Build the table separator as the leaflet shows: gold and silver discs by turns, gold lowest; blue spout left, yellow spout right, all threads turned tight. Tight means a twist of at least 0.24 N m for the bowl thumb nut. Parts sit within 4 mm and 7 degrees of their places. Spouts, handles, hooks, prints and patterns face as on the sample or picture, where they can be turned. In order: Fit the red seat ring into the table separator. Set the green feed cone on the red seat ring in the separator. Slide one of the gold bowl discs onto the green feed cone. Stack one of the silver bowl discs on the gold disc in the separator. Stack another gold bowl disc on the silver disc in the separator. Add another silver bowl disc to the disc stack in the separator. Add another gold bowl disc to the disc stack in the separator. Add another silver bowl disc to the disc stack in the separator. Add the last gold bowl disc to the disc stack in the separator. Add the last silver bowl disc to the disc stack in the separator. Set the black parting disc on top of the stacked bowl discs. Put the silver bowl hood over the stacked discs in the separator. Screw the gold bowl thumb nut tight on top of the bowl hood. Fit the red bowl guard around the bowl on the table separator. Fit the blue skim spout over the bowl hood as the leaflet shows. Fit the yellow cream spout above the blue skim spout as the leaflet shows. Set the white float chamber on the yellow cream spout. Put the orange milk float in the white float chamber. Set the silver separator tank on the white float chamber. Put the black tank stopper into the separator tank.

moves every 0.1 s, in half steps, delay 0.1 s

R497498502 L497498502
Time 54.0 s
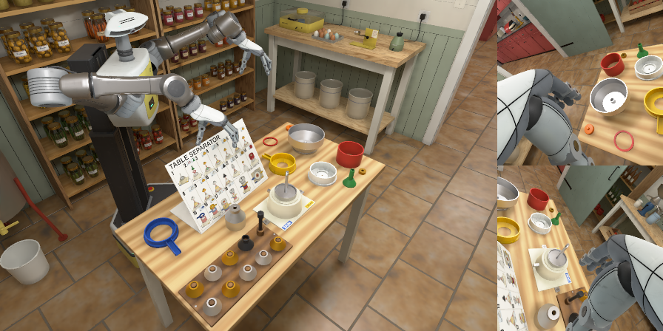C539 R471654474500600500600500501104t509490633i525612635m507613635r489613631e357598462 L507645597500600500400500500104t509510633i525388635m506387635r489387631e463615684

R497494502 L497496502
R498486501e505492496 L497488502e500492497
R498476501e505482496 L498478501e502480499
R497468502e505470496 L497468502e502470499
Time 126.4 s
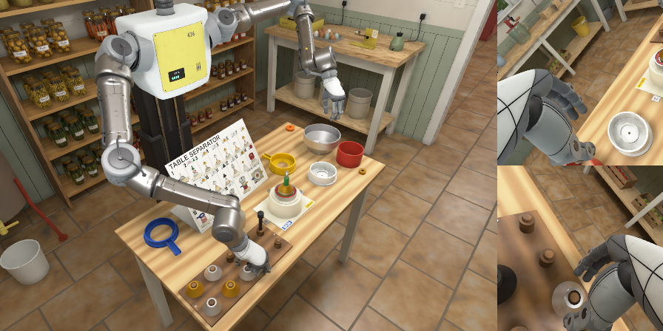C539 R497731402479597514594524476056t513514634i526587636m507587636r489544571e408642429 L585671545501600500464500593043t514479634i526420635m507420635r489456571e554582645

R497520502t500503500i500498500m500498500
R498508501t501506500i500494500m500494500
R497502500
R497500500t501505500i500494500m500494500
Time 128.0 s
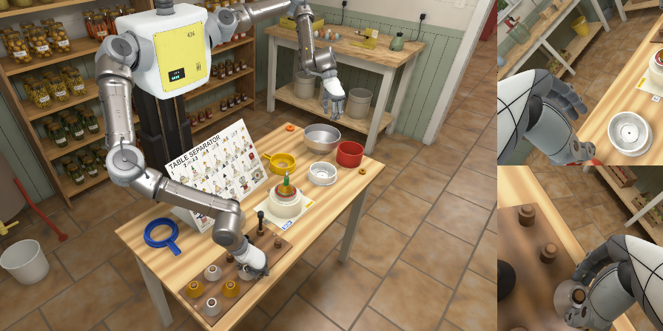C539 R497733402479597514594524476040t514521634i526575636m507579636r489544565e408644430 L585671545501600500464500593043t514479634i526420635m507420635r489456571e554582645

R498458501
R499448506502502499500
R508438524
R519432543503500498500
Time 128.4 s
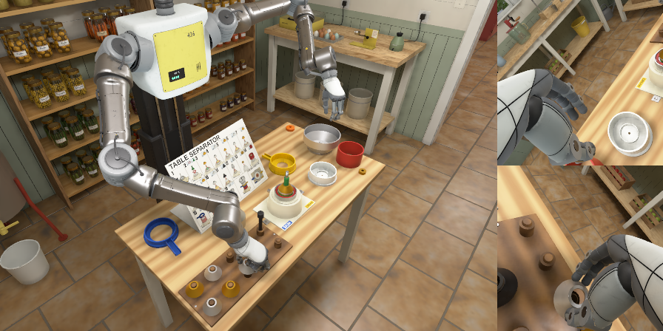C539 R498723404479597514594524476040t514521634i526575636m507579636r489545564e404640426 L584671545501600500464500593043t514479634i526420635m507420635r489456571e554582645

R530432562e505480489
R535438573e513484493
R539446581502500499500e522492499
R539450585503500498500
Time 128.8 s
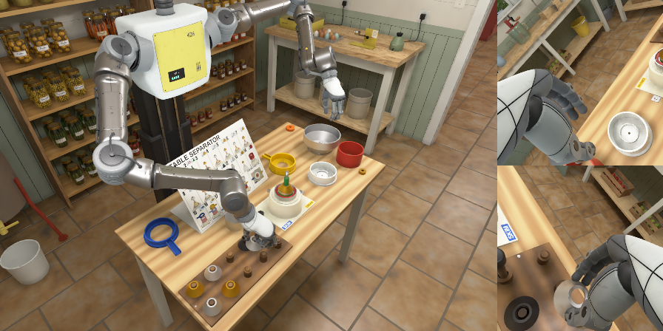C539 R506710419481597515594522476040t514521634i526575636m507579636r489545564e405636425 L585671545500600500464500593043t514479634i526420635m507420635r489456571e554582645

R539454585
R539456585
R541456584503500498500
R541456584
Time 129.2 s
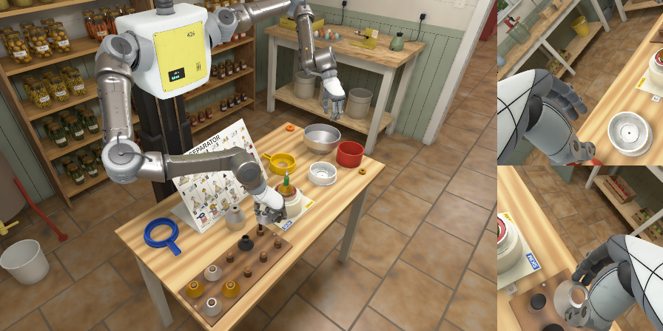C539 R515700438482597516595522476040t514521634i526575636m507579636r489545564e411637427 L585671545501600500464500593043t514479634i526420635m507420635r489456571e554582645

R539456585t500506499i499497499m500496499
R539456585503498498500t500506499
R541456584t500506499e556494516
R539458585t500506499i500498500e561492520
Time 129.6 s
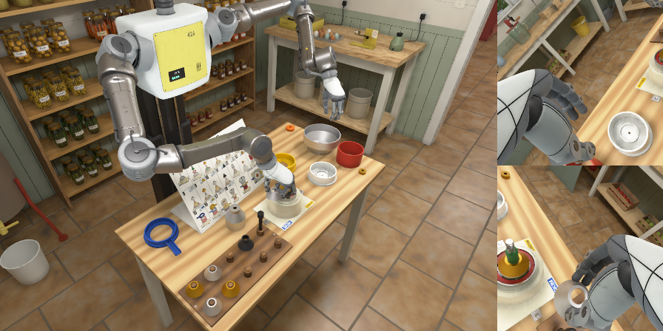C539 R524691457483597518595521477040t514521634i526575635m507579636r489545564e422637430 L585671545501600500464500593043t514479634i526420635m507420635r489456571e554582645

R540462587502500499500t500506499e563496526
R542470588503500498500t500506499e562502532
R540484582503500498500t499506500
R533498573503500498500t499506500
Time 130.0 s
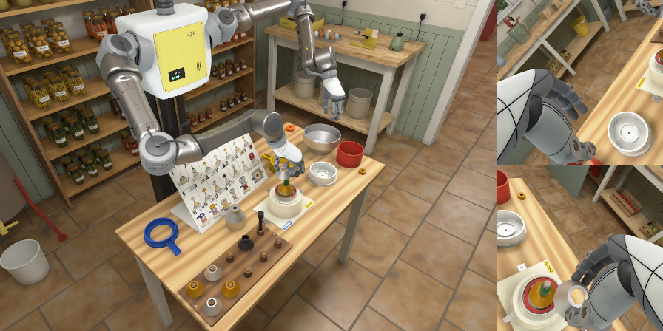C539 R534685476484597519595520477040t514521634i526575635m507579636r489545564e435638437 L585671545501600500464500593043t514479634i526420635m507420635r489456571e554582645

R518512546t499506500
R506520518500500497500t499506499
R498514504t499506499
Rt499506499
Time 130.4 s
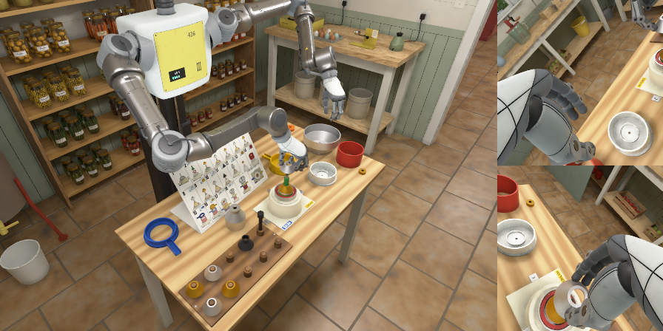C539 R537688482485597520595520477039t514521634i526575635m507579636r489545564e438640441 L585671545501600500464500593043t514479634i526420635m507420635r489456571e554582645

Rt499506499
Rt499506499
R498500501t499506499
R498508501501500502500t499506499
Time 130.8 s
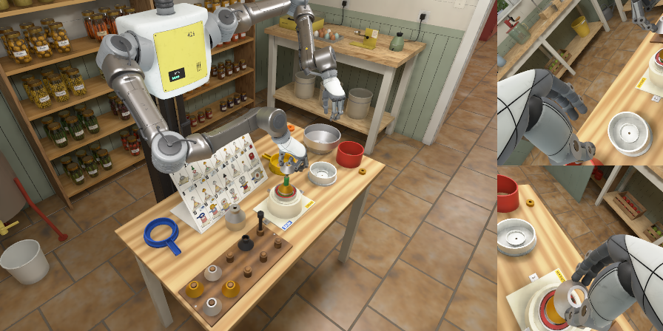C539 R537688482485597520595519477039t514521634i526575635m507579636r489545564e438641441 L585671545501600500464500593043t514479634i526420635m507420635r489456571e554582645

R496518501501500504500t499506499
R496538501t499506499
R497556500498500501500t499506499
R497558500t499506499
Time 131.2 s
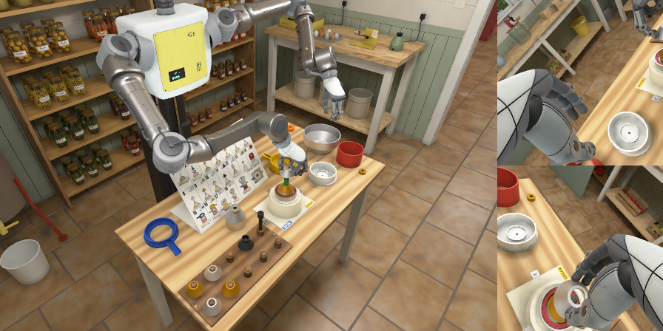C539 R537696482483596520595522477039t514521634i526575635m507579636r489545564e438644443 L585671545501600500464500593043t514479634i526420635m507420635r489456571e554582645

R497546500t499506499
R496536501t499506499
R497530502t499506499m500495499
R496532501t499506499i500499500
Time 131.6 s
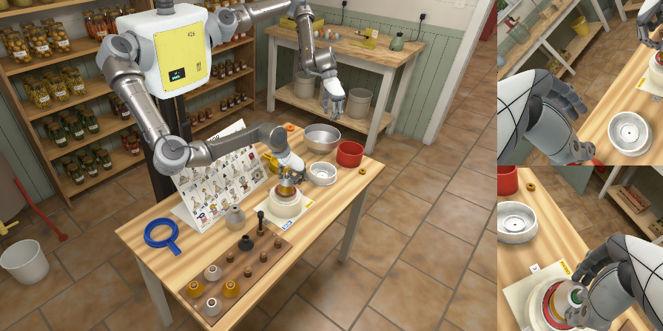C539 R537706482483596520595522477039t514521634i526575635m507579636r489545564e437648446 L585671545501600500464500593043t514479634i526420635m507420635r489456571e554582645

R497532500t499506499e501508509
R497526500t499506499
R497516500t499505499m500497499
R497508500t500502500i500499500m500499500
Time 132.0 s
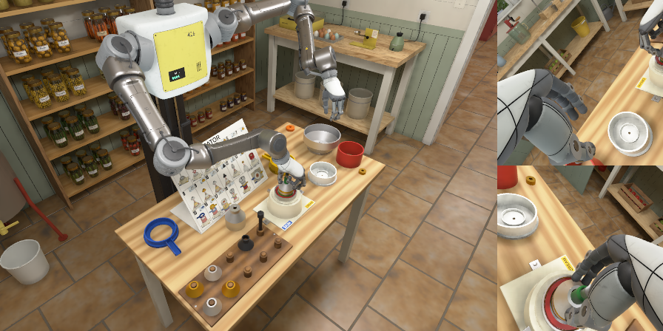C539 R537712482483596520595522477040t514521634i526575636m507579636r489545564e437650447 L585671545501600500464500593043t514479634i526420635m507420635r489456571e554582645

R497502500t500499500i500501500m500501500
hold
Rt500499500i500502500m500502500
Rt500499500
Rt500497500i500504500m500504500
Rt499495500i500507500m500506500r500499502
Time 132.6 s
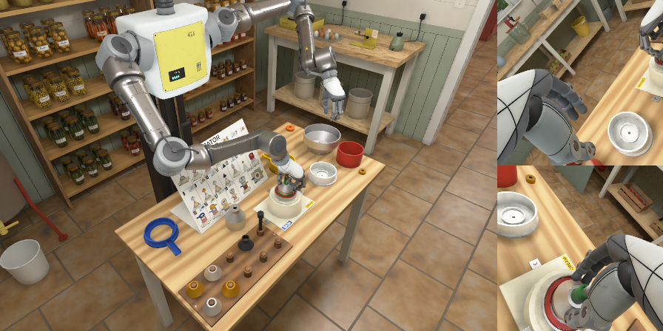C539 R537712482483596520595522477044t513519634i526577636m507581636r489545564e437650448 L585671545501600500464500593043t514479634i526420635m507420635r489456571e554582645

Rt499496500i500507500m500504500r500499505
Rt500499500m500501500r500499506
R498490501t500502500r500500505
R497476500r500500503
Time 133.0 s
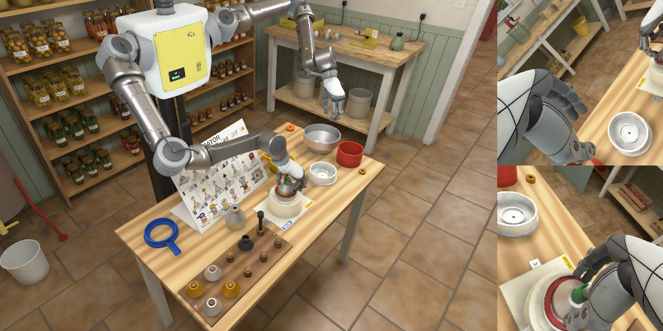C539 R537712482483596520595522477053t513515634i526584636m507586636r489544569e437650448 L585671545501600500464500593043t514479634i526420635m507420635r489456571e554582645

R491462491500502500500i499500500
R486450481500504500500
R473456455498504501500t500497500i500503500m500502500
R456474428498504501500
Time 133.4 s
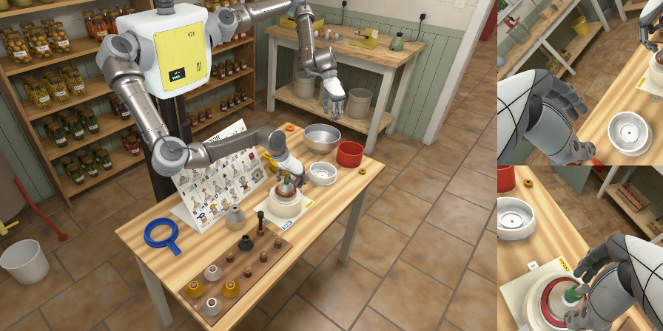C539 R535704479483597520595521476052t513517634i525584636m507585636r489544571e434646442 L585671545500600500464500593043t514479634i526420635m507420635r489456571e554582645

R444494409500504503500e444480454
R442506406500504503500e442480458
R443512408498504501500
R444516409498504501500
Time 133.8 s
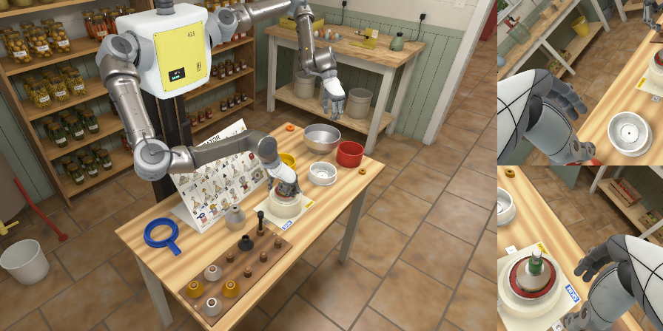C539 R524703460483597519593522472056t513514634i526587636m507587636r489544571e420643433 L584671545501600500464500593043t514479634i526420635m507420635r489456571e554582645

R444520409498504501500
R445520407498504501500
R445520407498504501500
R443520408498504501500
